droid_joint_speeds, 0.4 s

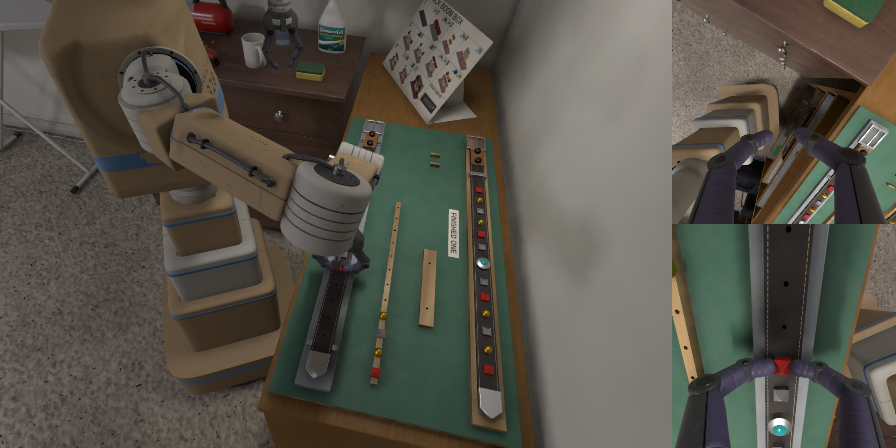R joints 95 59 -121 121 -65 -13 -2, 290 -362 29, 1 -1 -100, -87 49 -1, 13, tips 0 -17 129, 0 13 130. L joints 128 35 -114 130 -69 22 3, 308 235 213, 0 0 -100, 100 1 0, 25, tips 0 21 146, 0 -20 147. Torso joints 513. Base. Camera 102 -813 757, 23 61 -76, 95 -31 4

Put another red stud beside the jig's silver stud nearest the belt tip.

[-0.01, 0.00, 0.00, -0.01, 0.01, -0.01, -0.01, 1.00, 0.000, 0.000, 0.003, 0.000, 0.000, 0.000, 0.00, 0.00, 0.00, 0.00, 0.00, 0.00, 0.00, 0.80, 0.000, 0.000, 0.000, 0.000, 0.000, 0.000, 0.000, 0.000, 0.000, 0.000]
